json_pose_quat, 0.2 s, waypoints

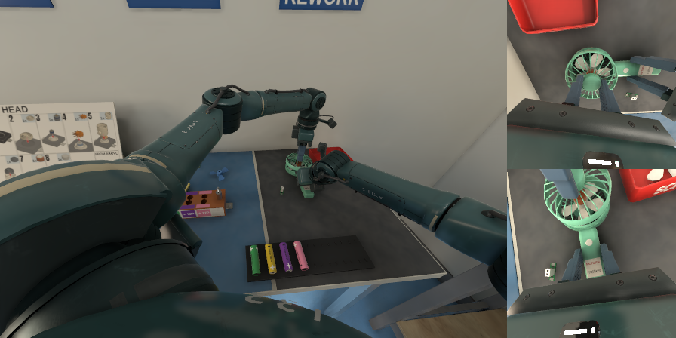R 548 219 22, 40 42 -82, 72 -69 0, 33. L 614 290 76, -1 1 -100, -87 -50 0, 30. Base. Head 42 39. Camera 92 57 447, 57 52 -63, 67 -74 0
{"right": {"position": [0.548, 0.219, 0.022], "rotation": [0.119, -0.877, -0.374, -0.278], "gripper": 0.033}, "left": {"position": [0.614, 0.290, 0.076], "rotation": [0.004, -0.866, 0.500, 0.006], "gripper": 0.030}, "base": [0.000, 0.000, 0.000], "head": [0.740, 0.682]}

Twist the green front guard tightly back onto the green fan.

{"right": {"position": [0.547, 0.220, 0.016], "rotation": [0.117, -0.879, -0.374, -0.272], "gripper": 0.000}, "left": {"position": [0.614, 0.289, 0.073], "rotation": [0.002, -0.866, 0.500, 0.003], "gripper": 0.000}}
